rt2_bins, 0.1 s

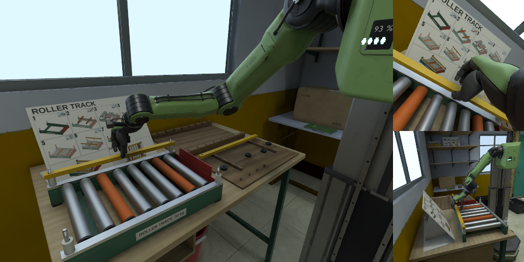R 434 -549 126, 7 -13 -99, 18 -97 14, 30, tips 15 24 124, 23 69 126, 6 69 125, -10 40 66. Base. Camera 519 143 445, -46 -82 -34, -88 47 4

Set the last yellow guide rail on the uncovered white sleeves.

0 128 128 131 127 128 128 172 128 128 128 128 128 128 128 128 128 128 128 128 128 128 128
